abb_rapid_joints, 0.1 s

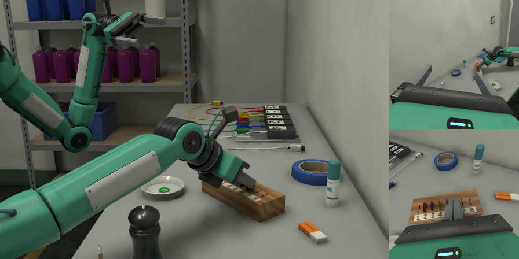R joints 57 18 -54 78 -130 52 4, 793 -5 60, 59 53 -61, 67 -75 0, 0. L joints 24 33 30 132 -107 80 -32, 520 364 344, 86 -51 -9, -49 -75 -44, 110. Torso joints 548. Camera 781 -824 413, -11 95 -28, 99 11 -3
T_ROB_R: MoveAbsJ [57.0,18.2,-53.6,78.3,-130.4,51.8,4.0], vmax, fine, tool0;
T_ROB_R: g_MoveTo 0.3;
T_ROB_L: MoveAbsJ [24.3,32.6,29.8,132.1,-106.7,80.0,-31.7], vmax, fine, tool0;
T_ROB_L: g_MoveTo 110.0;
Set_torso [548.5];

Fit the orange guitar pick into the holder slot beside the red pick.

T_ROB_R: MoveAbsJ [57.0,18.2,-53.6,78.3,-130.3,51.8,3.9], vmax, fine, tool0;
T_ROB_R: g_MoveTo 0.0;
